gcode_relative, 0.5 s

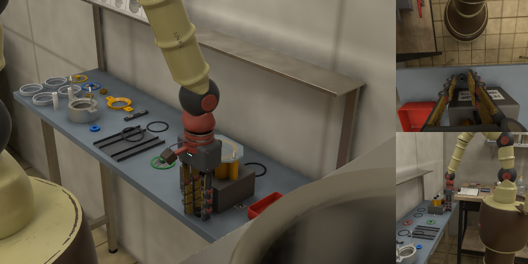R 400 -226 21, 0 0 -100, 36 93 0, 31. Camera -467 -687 748, 78 41 -48, 47 -88 0

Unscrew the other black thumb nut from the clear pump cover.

G91 G1 X-1.0 Y0.4 Z8.2 A0.0 B0.0 C0.0 S35.1
